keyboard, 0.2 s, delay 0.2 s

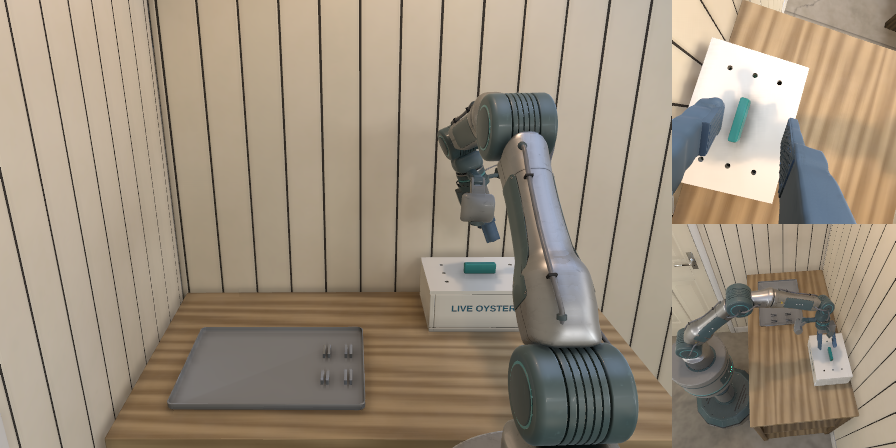R 358 510 1277, 36 93 1, -2 2 -100, 60. Base. Camera 755, -1 35 94, 100 2 0

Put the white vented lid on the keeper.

-
